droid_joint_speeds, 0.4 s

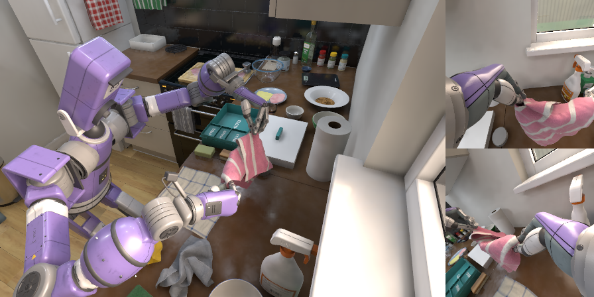R joints 112 53 -60 98 -79 47 -122, 588 -79 223, -7 87 -49, 100 8 0, 0, tips 16 41 125, 22 51 126, 4 47 125, -13 46 122. L joints 122 37 -49 91 69 -83 60, 619 107 280, 15 -49 -86, -99 -8 -13, 0, tips 11 -44 124, 21 -48 125, 1 -53 127, -12 -47 122. Torso joints 369. Base. Camera 724 -506 754, -24 71 -66, 96 29 -5

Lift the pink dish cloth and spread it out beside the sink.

[0.46, -0.13, -0.04, -0.35, 0.06, 0.46, -0.03, 1.00, 0.000, 0.000, 0.000, 0.000, 0.000, 0.000, 0.000, 0.000, 0.000, 0.000, 0.000, 0.000, -0.26, 0.05, 0.16, 0.02, 0.18, 0.26, 0.04, 1.00, 0.000, 0.000, 0.000, 0.000, 0.000, 0.000, 0.000, 0.000, 0.000, 0.000, 0.000, 0.000, 0.000, 0.000, 0.000, 0.000]
